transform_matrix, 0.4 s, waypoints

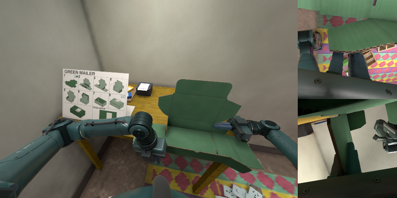R 481 -297 841, 10 99 -13, -99 10 0, 3. L 303 0 808, -3 -24 -97, -18 -95 24, 14. Base. Camera 116 9 1243, 81 8 -58, 10 -100 0
right matrix: -0.009 -0.995 0.100 0.481 -0.130 0.100 0.986 -0.297 -0.992 -0.004 -0.130 0.841; gripper: 0.003
left matrix: 0.983 -0.181 -0.028 0.303 -0.182 -0.953 -0.243 0.000 0.017 0.244 -0.970 0.808; gripper: 0.014
base: 0.000 0.000 0.000

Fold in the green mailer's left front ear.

right matrix: -0.012 -0.995 0.099 0.481 -0.132 0.100 0.986 -0.296 -0.991 -0.001 -0.133 0.837; gripper: 0.000
left matrix: 0.984 -0.179 -0.023 0.366 -0.179 -0.953 -0.243 0.022 0.022 0.244 -0.970 0.805
